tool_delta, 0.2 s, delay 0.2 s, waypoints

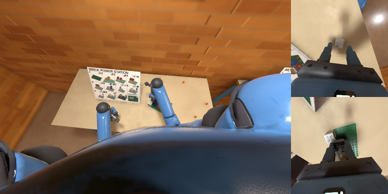R 72 737 343, 1 100 1, 54 -1 84, 30. L -257 786 198, 0 100 0, -75 0 -66, 47. Base. Camera 1582, 0 90 44, 100 0 0

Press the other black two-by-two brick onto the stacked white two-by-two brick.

R514467499501500493471 L500500500500500498500 B500500500
